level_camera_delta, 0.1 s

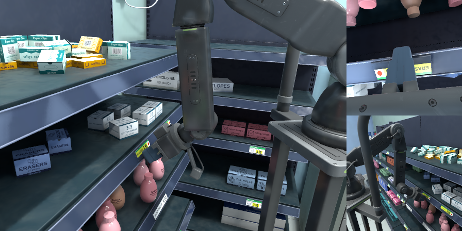R -50 340 637, -73 64 25, -32 0 -95, 0. Camera 1102, 1 33 94, 100 -4 0

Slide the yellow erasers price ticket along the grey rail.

R502499499499500499540
